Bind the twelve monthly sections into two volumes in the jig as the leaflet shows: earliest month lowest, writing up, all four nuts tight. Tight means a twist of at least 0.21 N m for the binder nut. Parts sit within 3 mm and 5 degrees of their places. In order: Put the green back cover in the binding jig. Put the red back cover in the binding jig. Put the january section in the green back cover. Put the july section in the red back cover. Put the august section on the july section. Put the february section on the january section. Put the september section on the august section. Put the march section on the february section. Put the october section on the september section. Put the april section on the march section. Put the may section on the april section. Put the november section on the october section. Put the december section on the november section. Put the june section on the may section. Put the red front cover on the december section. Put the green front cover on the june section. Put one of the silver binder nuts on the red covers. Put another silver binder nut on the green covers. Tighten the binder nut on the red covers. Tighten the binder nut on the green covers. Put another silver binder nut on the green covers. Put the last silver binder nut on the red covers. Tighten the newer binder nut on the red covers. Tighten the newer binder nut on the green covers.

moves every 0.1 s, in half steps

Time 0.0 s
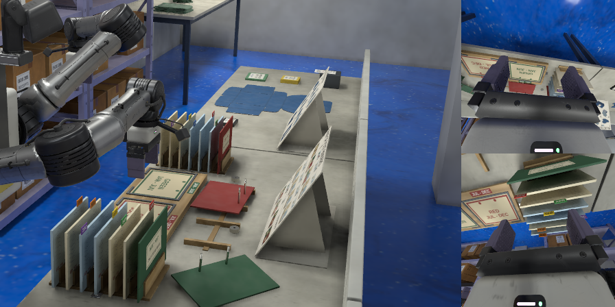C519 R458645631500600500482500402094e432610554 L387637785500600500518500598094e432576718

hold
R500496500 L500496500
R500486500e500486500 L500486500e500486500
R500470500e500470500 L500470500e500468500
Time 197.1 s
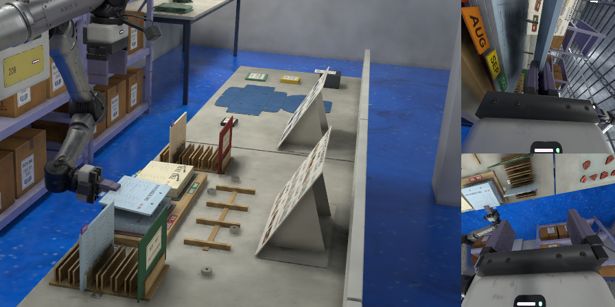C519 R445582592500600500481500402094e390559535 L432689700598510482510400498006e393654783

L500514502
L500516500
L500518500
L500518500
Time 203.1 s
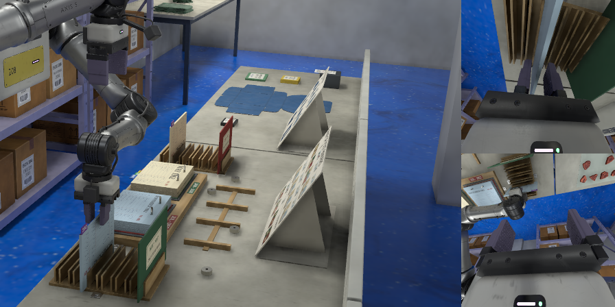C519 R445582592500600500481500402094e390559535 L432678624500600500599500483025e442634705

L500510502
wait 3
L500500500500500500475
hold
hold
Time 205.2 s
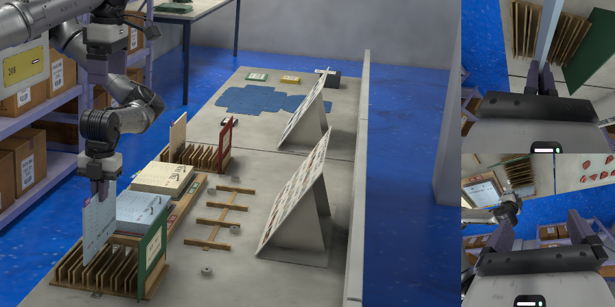C519 R445582591500600500481500402094e390559535 L433663631500600500599500483006e448629711

L518448586e562442579
L521464598498500502500e543464596
L520478604498500504500e524484608
L520486606496500502500
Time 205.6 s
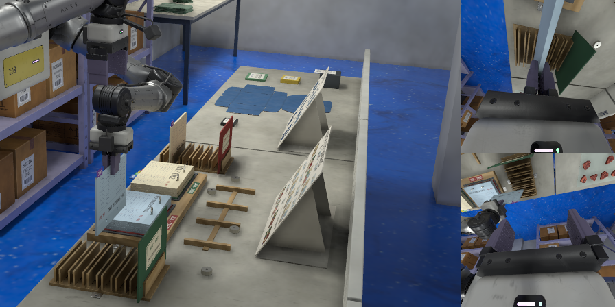C519 R445582592500600500481500402094e390559535 L436655648500600498599500483006e457620730

L522490608494500502500
L522490608494500502500
L522492606496500500500
L525496596494500494500
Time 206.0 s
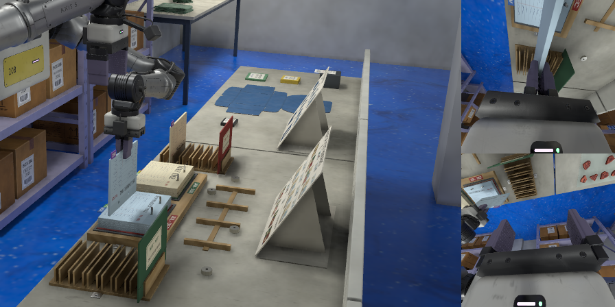C519 R445582592500600500481500402094e390559535 L441652673500600493598499483006e456618756

L530500582493500487500
L537506569492500479500
L542512555490498471500
L543518547491498465500e463504569
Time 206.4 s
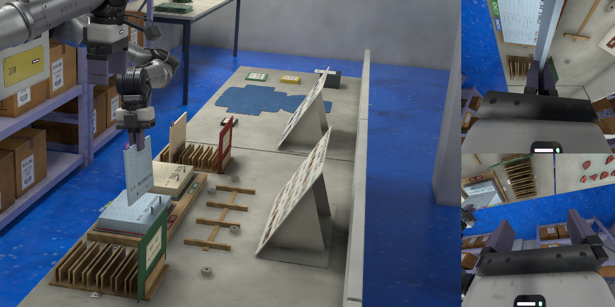C519 R445582592500600500481500402094e390559535 L447653688511599487598487483006e450615776

L545522544491500463500
L547524542489500463500
L549526542489500463500
L549530542491500461500
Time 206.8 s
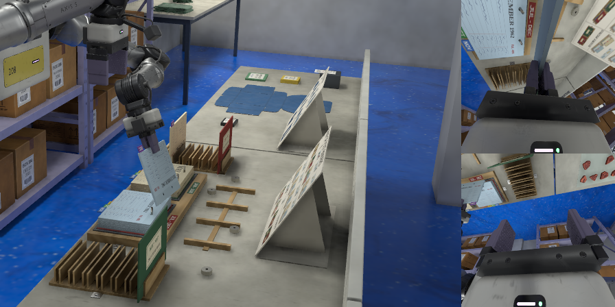C519 R445582592500600500481500402094e390559535 L458659698540589479589457486006e441615790

L551532540491500461500
L553534540489500463500
L553536540489500463500
L539536535493500463500
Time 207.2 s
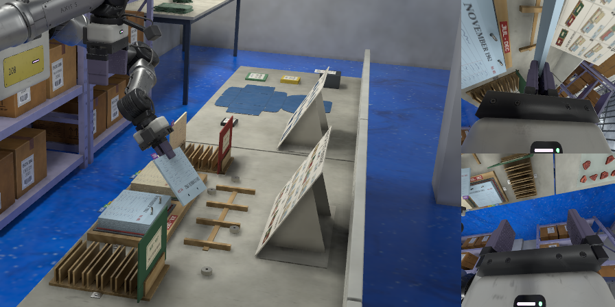C519 R445582592500600500481500402094e390559535 L469666707563573474573433490006e431616799

L520534524495500463500
L489532509497498466500
L460528497496496468500
L433524485498494470500
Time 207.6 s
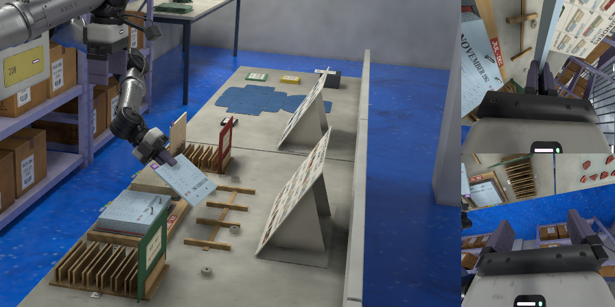C519 R445582592500600500481500402094e390559535 L470672710578556473556418491006e423624800

L417522478498492472500e464566473
L408522473498492470500e461570465
L408522473498492468500e453572458
L408526473498492470500e447570456
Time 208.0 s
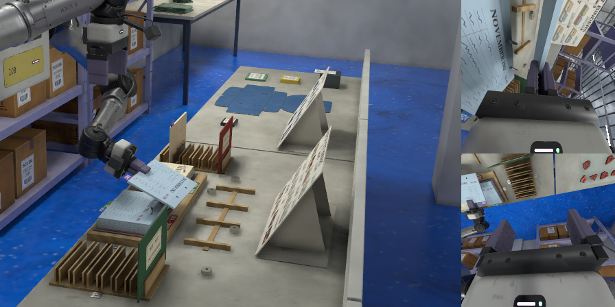C519 R445582592500600500481500402094e390559535 L449677705591535478535406495006e414638793

L414528473498492470500e447566454
L431528479498494472500e455554456
L449530484498494478500e465540463
L473528492497496484500
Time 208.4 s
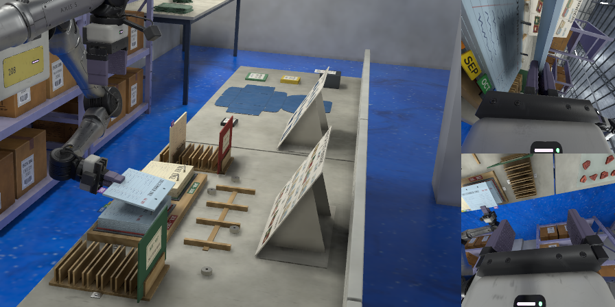C519 R445582591500600500481500402094e390559535 L434684700597516482516401497006e405650784

L488524497499500490500
L496518500498500494500
L500512500
L502506500500500498500
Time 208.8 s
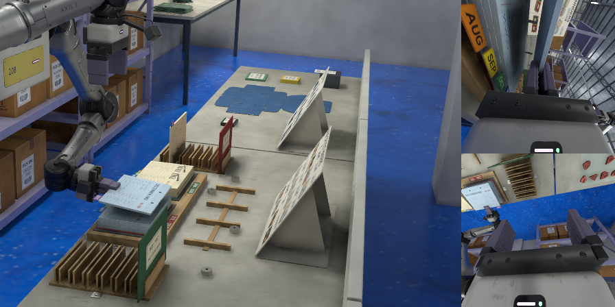C519 R445582592500600500481500402094e390559535 L432688699598511483511401499006e403652781

L502500500
hold
hold
L500500500
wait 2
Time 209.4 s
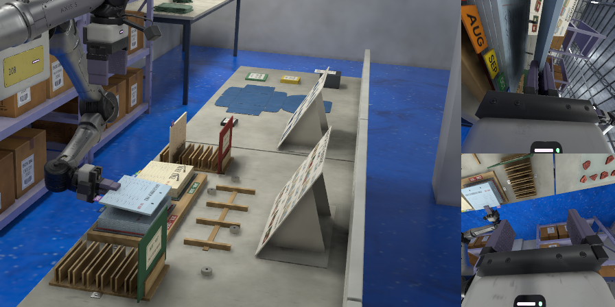C519 R445582592500600500481500402094e390559535 L432688699598510483510401498006e403652781

L500500502500502498500
L502504502
L502508502
L500512500
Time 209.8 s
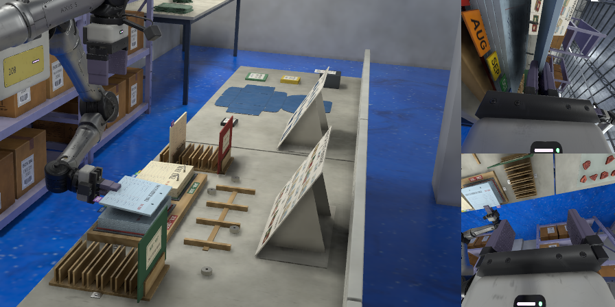C519 R445582592500600500481500402094e390559535 L433689700598510482510400498006e403652782

L500514500
L500514500
L500514500
L500514500
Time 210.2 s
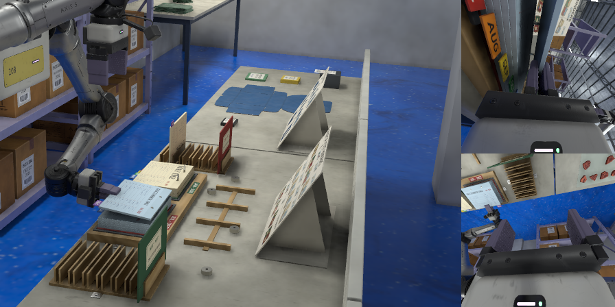C519 R445582592500600500481500402094e390559535 L433692700598510482510400498006e402653781

L500514500
L500512500
L500508500
hold
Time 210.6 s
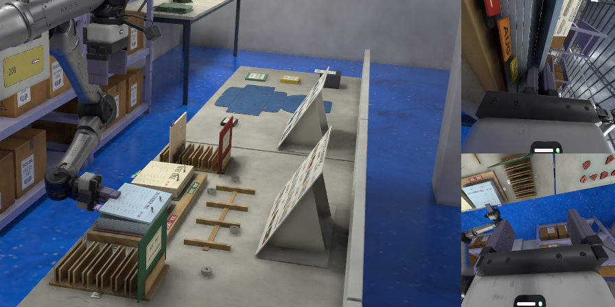C519 R445582592500600500481500402094e390559535 L433695700598510482510400498006e402653780

hold
L500500500500500500510
L500500500500500500507
hold
hold
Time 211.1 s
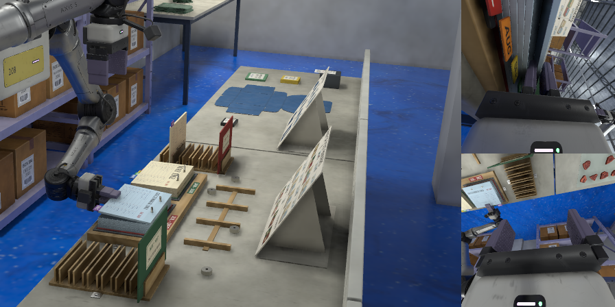C519 R445582592500600500481500402094e390559535 L433695700598510482510400498014e402653780

hold
hold
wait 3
L494500500
L488500501
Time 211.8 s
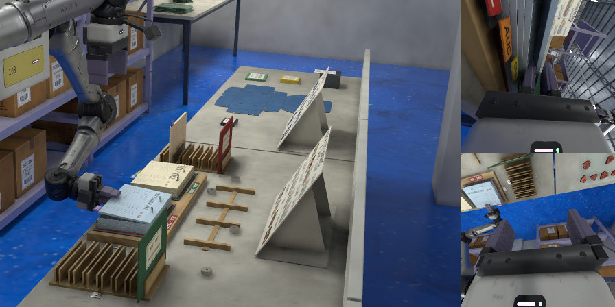C519 R445582592500600500481500402094e390559535 L432695700598510482509400498013e401653780

L474498504
L463496507e490500505
L453490510e487500509
L451480510
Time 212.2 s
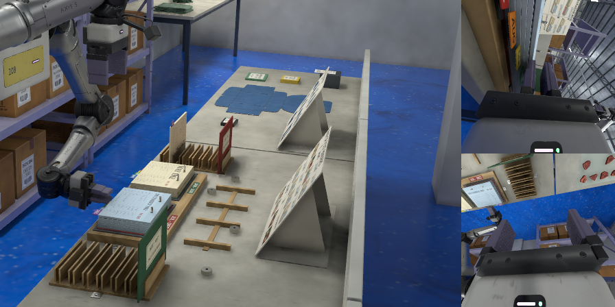C519 R445582591500600500481500402094e390559535 L425694701598510482510400498013e399654781

L457462511500500502500
L473448514500500504512
L502444524501500508500
L527450536505500514500
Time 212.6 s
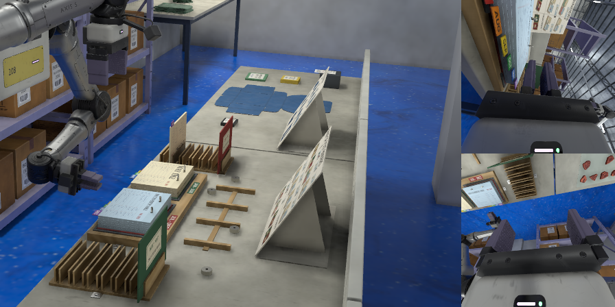C519 R445582591500600500481500402094e390559535 L419684704597514482514401498013e397651787

L552464552508498523500e536444559
L565478565508498529500e541430565
L575486572510496533500e539418569
L574490576511496535500e535410567
